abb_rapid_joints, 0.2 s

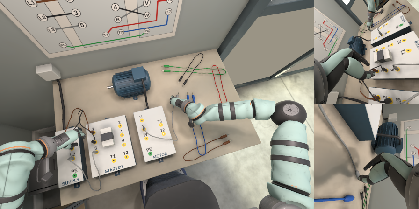R joints 93 55 -103 108 39 -54 58, 574 -138 34, 49 -35 -80, 58 82 -1, 10, tips 13 23 104, 13 55 105, 5 37 62. L joints 35 74 -4 108 129 -97 4, 459 319 177, 0 0 -100, -54 84 0, 10, tips 13 -23 104, 13 -55 106, 6 -37 62. Torso joints 231. Base. Camera 331 86 781, 30 -14 -94, -27 -96 6
T_ROB_R: MoveAbsJ [93.1,54.9,-103.1,108.0,39.2,-53.7,58.4], vmax, fine, tool0;
T_ROB_R: g_MoveTo 10.2;
T_ROB_R: Set_thumb [12.9,23.3,104.4];
T_ROB_R: Set_index [13.0,55.3,105.0];
T_ROB_R: Set_middle [5.2,36.8,62.5];
T_ROB_L: MoveAbsJ [34.5,74.2,-3.9,107.7,128.9,-96.6,4.4], vmax, fine, tool0;
T_ROB_L: g_MoveTo 10.3;
T_ROB_L: Set_thumb [12.8,-22.9,104.4];
T_ROB_L: Set_index [12.7,-55.1,105.5];
T_ROB_L: Set_middle [5.6,-36.6,62.2];
Set_torso [231.4];
Set_base [0.0,0.0,0.0];

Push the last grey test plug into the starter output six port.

T_ROB_R: MoveAbsJ [92.3,54.6,-103.1,106.9,38.3,-52.9,58.2], vmax, fine, tool0;
T_ROB_R: Set_thumb [13.0,23.6,104.3];
T_ROB_R: Set_index [12.9,55.1,105.4];
T_ROB_R: Set_middle [5.1,37.0,62.3];
T_ROB_L: g_MoveTo 10.2;
T_ROB_L: Set_thumb [12.7,-23.0,104.4];
T_ROB_L: Set_index [12.6,-54.9,105.5];
T_ROB_L: Set_middle [5.5,-36.6,62.4];
